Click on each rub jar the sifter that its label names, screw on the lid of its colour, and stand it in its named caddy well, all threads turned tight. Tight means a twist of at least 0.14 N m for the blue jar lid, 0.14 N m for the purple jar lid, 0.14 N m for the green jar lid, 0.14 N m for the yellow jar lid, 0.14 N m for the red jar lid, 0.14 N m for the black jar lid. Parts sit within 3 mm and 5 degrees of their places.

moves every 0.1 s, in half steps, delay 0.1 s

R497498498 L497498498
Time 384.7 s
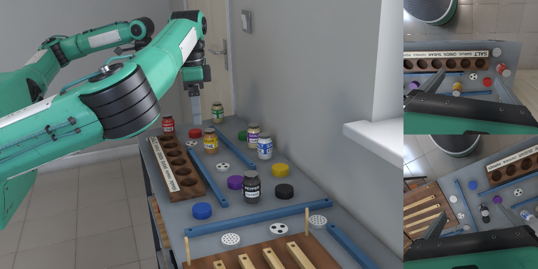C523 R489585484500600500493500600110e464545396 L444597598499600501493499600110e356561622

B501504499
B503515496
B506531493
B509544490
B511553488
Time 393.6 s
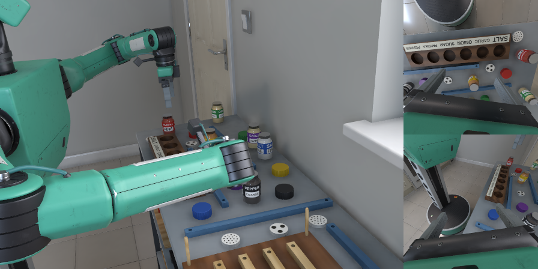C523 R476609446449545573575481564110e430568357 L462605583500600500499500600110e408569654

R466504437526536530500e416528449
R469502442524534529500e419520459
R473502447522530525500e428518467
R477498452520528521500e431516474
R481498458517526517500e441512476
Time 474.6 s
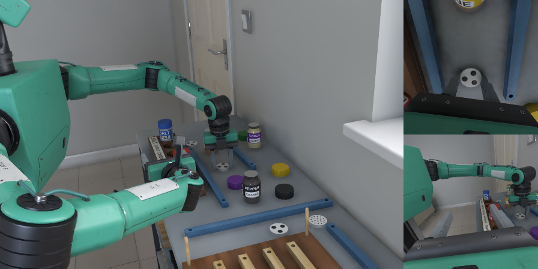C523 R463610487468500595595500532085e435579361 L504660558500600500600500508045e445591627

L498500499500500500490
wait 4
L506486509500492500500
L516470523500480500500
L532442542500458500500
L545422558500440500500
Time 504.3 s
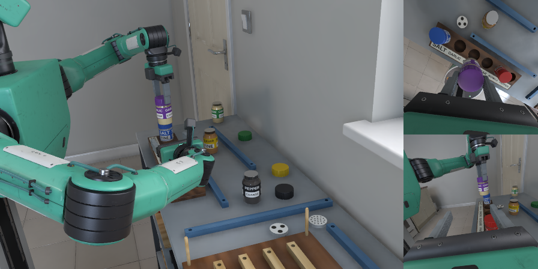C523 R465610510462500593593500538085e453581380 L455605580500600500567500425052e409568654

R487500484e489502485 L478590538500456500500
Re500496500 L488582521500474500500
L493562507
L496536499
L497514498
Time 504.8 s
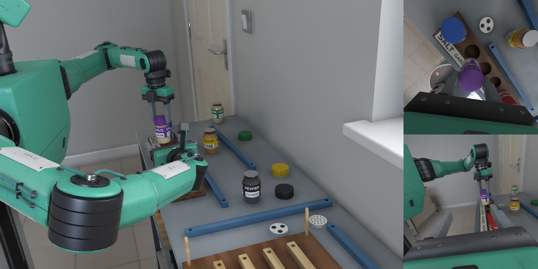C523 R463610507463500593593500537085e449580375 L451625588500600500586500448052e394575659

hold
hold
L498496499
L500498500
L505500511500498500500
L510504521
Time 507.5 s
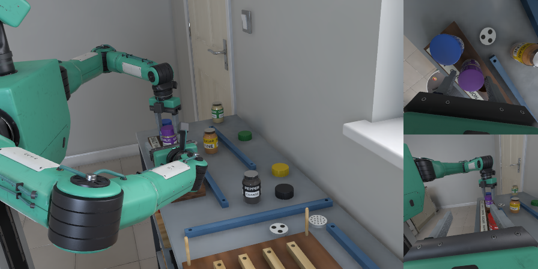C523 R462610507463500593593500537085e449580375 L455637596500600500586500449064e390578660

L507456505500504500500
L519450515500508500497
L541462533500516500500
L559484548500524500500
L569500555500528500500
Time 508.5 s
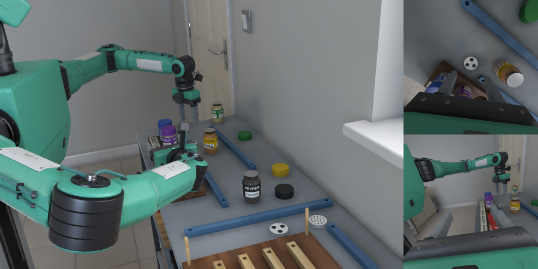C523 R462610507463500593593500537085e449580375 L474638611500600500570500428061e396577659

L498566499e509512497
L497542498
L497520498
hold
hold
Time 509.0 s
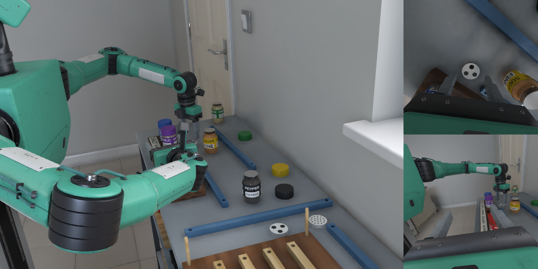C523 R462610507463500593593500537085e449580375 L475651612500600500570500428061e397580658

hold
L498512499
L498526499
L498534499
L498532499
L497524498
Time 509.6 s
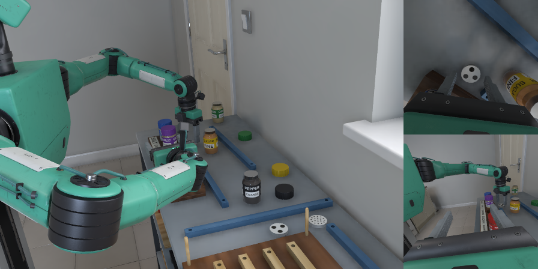C523 R462610507463500593593500537085e449580375 L475656612500600500570500428061e398581658

L498514496
L499504497
hold
hold
L498498499500500500460
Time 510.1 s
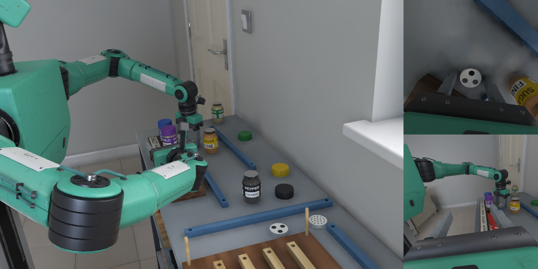C523 R462610507463500593593500537085e449580375 L475660612500600500570500429061e399582658

L498498499500500500460
L497498498500500500460
L497498498500500500460
L498498499500500500490
L498498499500500500490
L498498499500500500490
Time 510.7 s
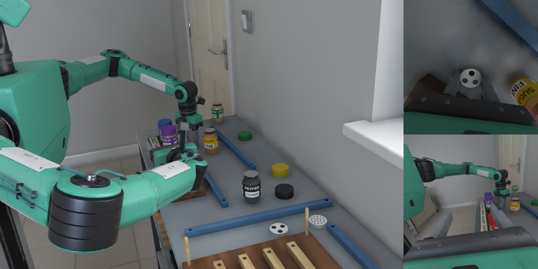C523 R462610507463500593593500537085e449580375 L475660612500600500570500429045e399582658

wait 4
L506484509500492500500
L513468524500478500500
L527440545501458498500
L539418566501440498500
L552406587500422500500
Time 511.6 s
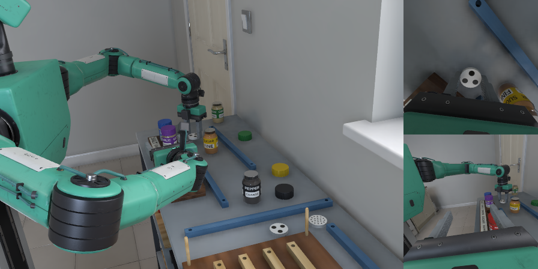C523 R462610507463500593593500537085e449580375 L479651618500600500584500445045e398581658

L562406601500408500500
L565420606500402500500e533482491
L565438606503402499500e544482489
L564464608503402499500
L564486605503404499500
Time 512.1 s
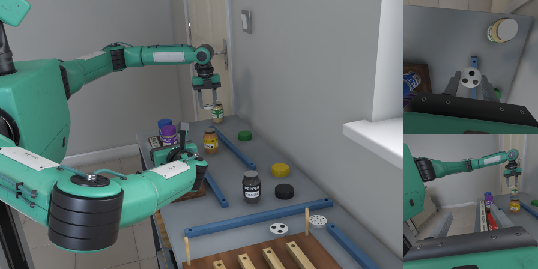C523 R462610507463500593593500537085e449580375 L495632645500600499597501526045e403576657

L557496593501414498500
L548498579504428498500
L533498554504450498500
L519498532503470499500
L507498515503486499500
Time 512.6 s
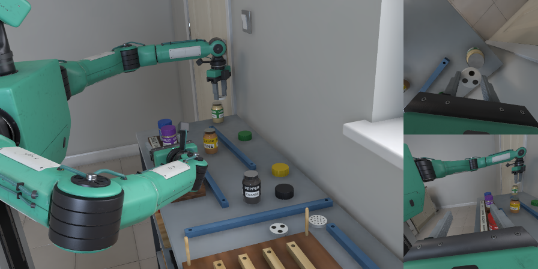C523 R463610507463500593593500537085e449580375 L507631666500600500562500579045e416577651

hold
hold
L497498498500500500500
hold
L491502503
L483508510
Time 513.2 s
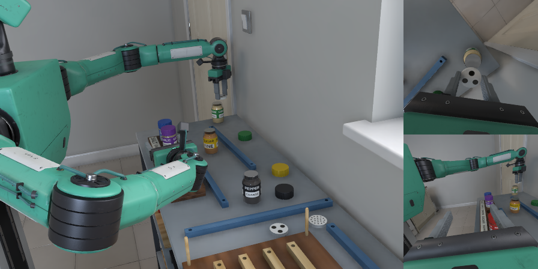C523 R462610507463500593593500537085e449580375 L508631667500600500558500581045e417577650

L474514516
L470518518498500499500e480502511
L479516512e491500506
L491510503
L497508498
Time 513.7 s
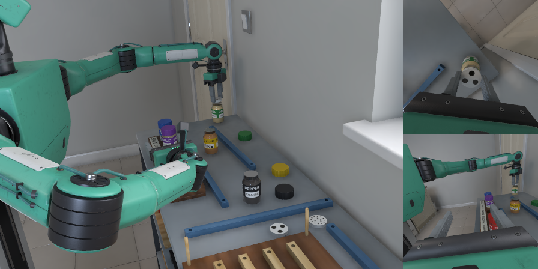C523 R462610507463500593593500537085e449580375 L503636671500600499558500581045e412577653

L498508499
L498512499
L497514498
L497510498
L498506499
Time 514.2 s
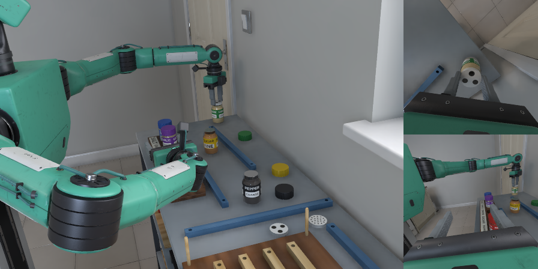C523 R462610507463500593593500537085e449580375 L503639671500600500558500581045e412578653

hold
hold
L499516497
L499528497
L499532497
L499534497
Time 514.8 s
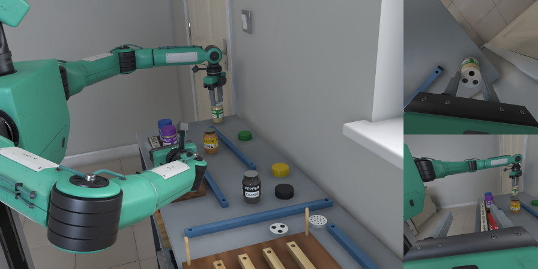C523 R462610506463500593593500537085e449580375 L503639672501600500558500581045e412579653

L498536496
L498532496
L497516498
L497496498
L498484496
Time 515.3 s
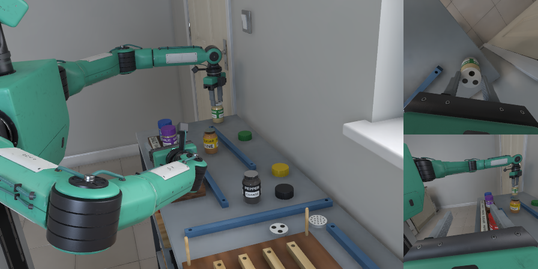C523 R462610506463500593593500537085e449581375 L503639672501600500558499581045e412579653

L498474496
L497474498
hold
hold
hold
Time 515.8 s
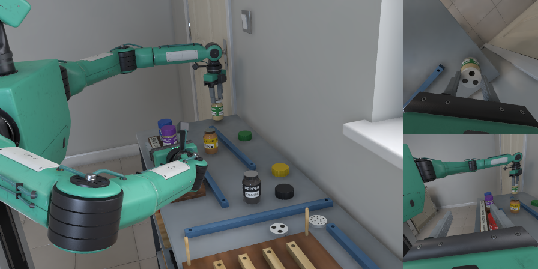C523 R462610507463500593593500537085e449580375 L503636671500600500558500581045e412578653

hold
L498494496
L498496496
L497504498
L498514499
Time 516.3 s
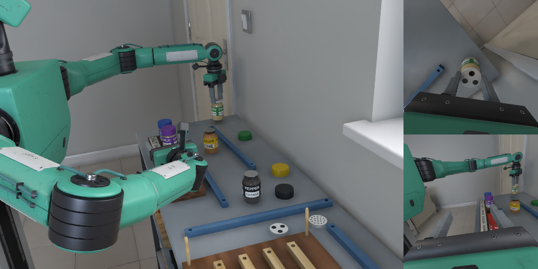C523 R462610507463500593593500537085e449580375 L503637671500600500558500581045e412578653

L498514499
L497508498500500500515
L497500498
hold
hold
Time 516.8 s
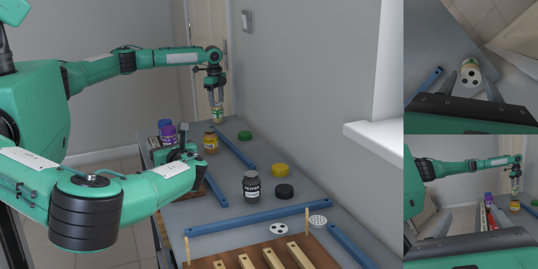C523 R462610507463500593593500537085e449580375 L503640672500600500558500581060e412579653

L499496497
L499484494500498500500
L502468489500494500500
L509454472500478500500e513482495
L520448450501460498510
L533462423501438498500
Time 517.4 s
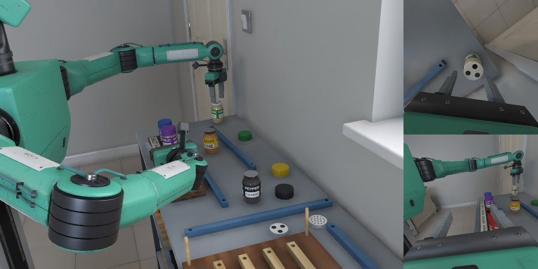C523 R462610507463500593593500537085e449580375 L504633668500600499549500587060e413577653

L545480400500420500500
L551494387500408500500
L553498381500402500500e561498464
L552498378498400499500e564498459
L550498382499402497500e565500455
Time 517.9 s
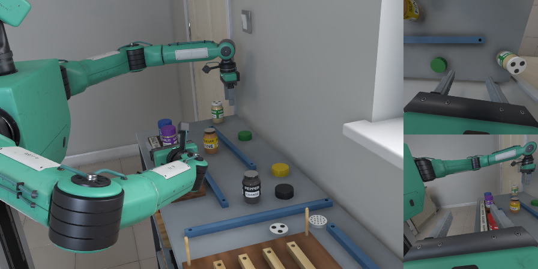C523 R463610507463500593593500537085e449580375 L517630641500600500474500597070e423576647

L544516394499412497500e558506458
L536534413498426499500
L525560439498448499500
L515574464500470500500
L506564485500486500500
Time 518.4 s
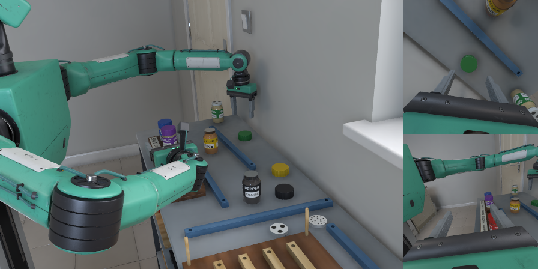C523 R462610507463500593593500537085e449580375 L527639619500600500421500561070e436578637

L499540494
L496518499
hold
hold
hold
L500506500
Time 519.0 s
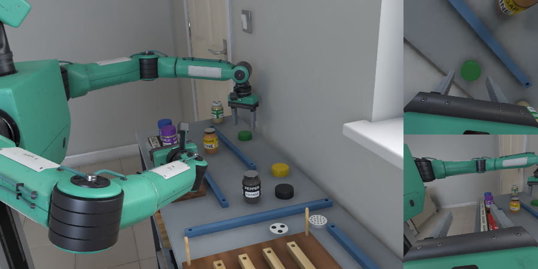C523 R462610507463500593593500537085e449580375 L528647618500600500419500558070e438583635

L500516500
L500532500
L497542501
L497538501e506512492
L498526499
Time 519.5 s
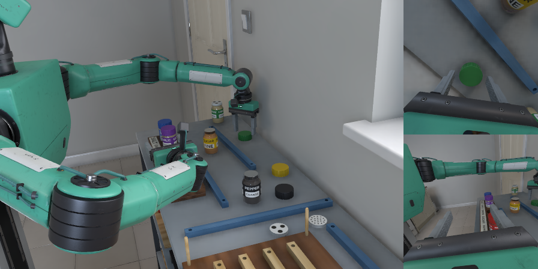C523 R463610507463500593593500537085e449580375 L528655618500600500419500558070e438586635

L499514497
L498510496
L498504499
hold
hold
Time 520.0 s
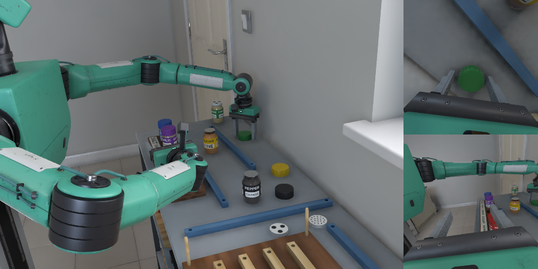C523 R462610507463500593593500537085e449580375 L528659618500600500419500558070e439587634

L497498498500500500460
L497498498500500500460
L498498499500500500460
L498498499501500498490
L498498499501500498490
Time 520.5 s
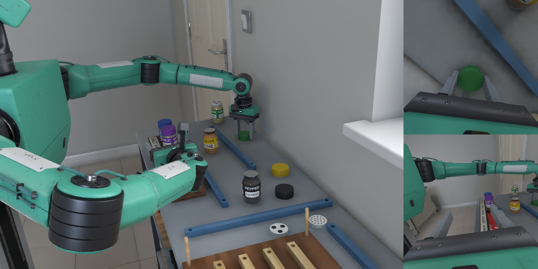C523 R462610507463500593593500537085e449580375 L528659618500600500419500558052e439587634

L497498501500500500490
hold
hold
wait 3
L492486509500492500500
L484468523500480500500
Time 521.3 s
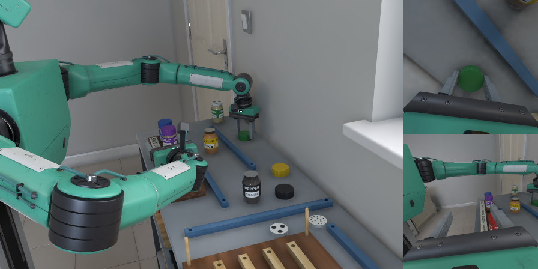C523 R462610507463500593593500537085e449580375 L528659618500600500419500558052e439587634

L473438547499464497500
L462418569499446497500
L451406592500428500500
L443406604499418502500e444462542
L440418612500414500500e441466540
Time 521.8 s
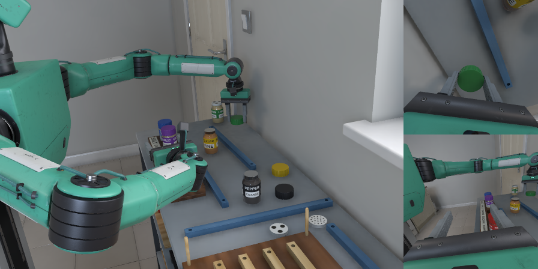C523 R462610507463500593593500537085e449580375 L520643633501600500403501523054e428582643

L438436611500412500500e445476535
L440462612500410500500
L442482608500412500500
L446496596500424500500
L454498580502436501500
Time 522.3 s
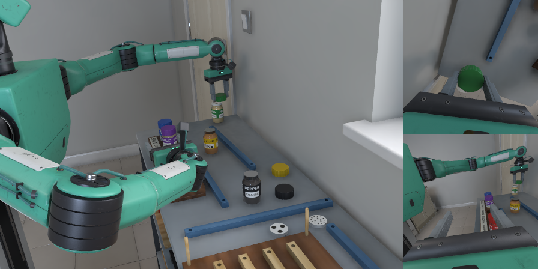C523 R462610507463500593593500537085e449580375 L505630662500600499416500446052e413576653

L468496553502454501500
L480496532500472500500
L491498513501488498500
hold
hold
